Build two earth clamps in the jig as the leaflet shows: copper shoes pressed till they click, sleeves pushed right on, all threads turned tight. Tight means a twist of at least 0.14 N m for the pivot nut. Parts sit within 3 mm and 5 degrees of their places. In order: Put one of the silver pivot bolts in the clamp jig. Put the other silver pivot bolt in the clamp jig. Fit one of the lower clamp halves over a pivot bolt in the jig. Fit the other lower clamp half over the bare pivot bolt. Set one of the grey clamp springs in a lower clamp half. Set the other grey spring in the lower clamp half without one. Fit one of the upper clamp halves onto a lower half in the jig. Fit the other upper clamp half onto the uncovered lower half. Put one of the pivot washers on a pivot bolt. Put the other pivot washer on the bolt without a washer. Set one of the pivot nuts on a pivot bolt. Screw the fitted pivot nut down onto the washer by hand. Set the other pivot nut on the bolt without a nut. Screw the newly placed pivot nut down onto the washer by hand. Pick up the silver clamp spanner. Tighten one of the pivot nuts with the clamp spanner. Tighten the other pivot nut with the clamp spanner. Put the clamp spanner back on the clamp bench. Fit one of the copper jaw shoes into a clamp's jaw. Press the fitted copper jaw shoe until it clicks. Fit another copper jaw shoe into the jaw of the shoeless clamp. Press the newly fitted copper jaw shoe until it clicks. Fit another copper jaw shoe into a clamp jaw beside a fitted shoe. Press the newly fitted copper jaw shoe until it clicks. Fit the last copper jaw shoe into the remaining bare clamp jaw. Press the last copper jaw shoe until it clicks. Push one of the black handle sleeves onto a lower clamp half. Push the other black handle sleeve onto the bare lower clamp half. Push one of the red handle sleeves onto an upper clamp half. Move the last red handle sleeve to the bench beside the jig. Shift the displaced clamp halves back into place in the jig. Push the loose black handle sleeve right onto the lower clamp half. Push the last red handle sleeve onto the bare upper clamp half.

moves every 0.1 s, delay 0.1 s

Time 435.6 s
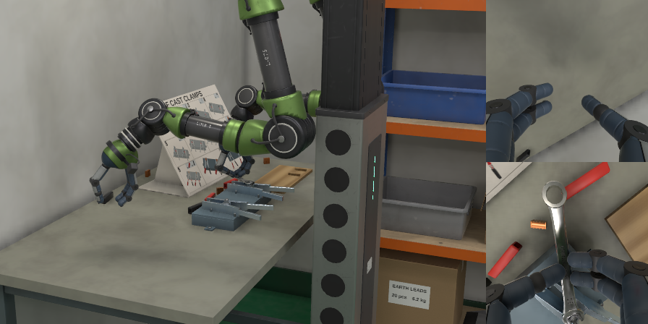C516 R494674801508600505586491550003t500489628i512509631m488510631e581604769 L415658705475597505413480454034t500526646i512475647m488475647e524609676

hold
R501500500501497500500
R499500499501494500500
R498500498500493500500
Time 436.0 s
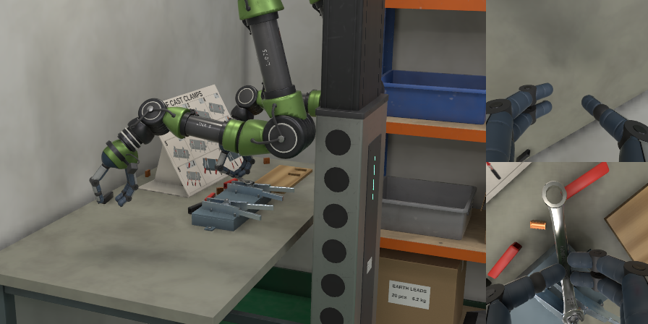C516 R494674801507600506585491552003t500490628i512509631m488510631e581604769 L415658705475597505413480454034t500526646i512475647m488475647e524609676

R498500498500494500500
R499500499500496500500
hold
hold
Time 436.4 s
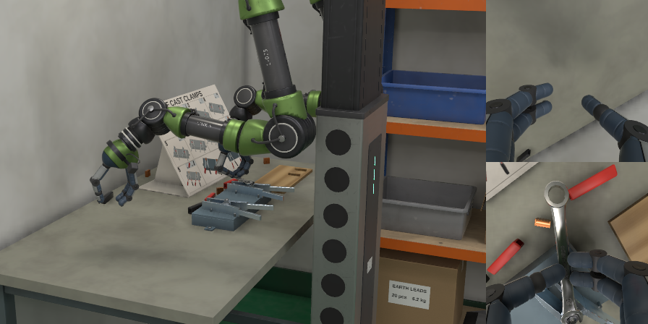C516 R493675800507600506582491556003t500490628i512509632m488510631e581605770 L415658705475597505413480455034t500526646i512475647m488475647e524609676

hold
R500499499501498500500
R499499499502497499500
R499500498503496499500
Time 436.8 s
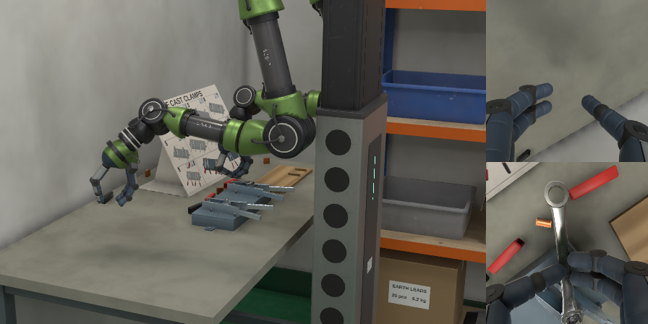C516 R493674800508599507581490558003t500490628i512509632m488510631e581605771 L415658705475597505413480455034t500526646i512475647m488475647e524609676

R499500499503496499500
Rt500519486i500481484m500482486
hold
hold
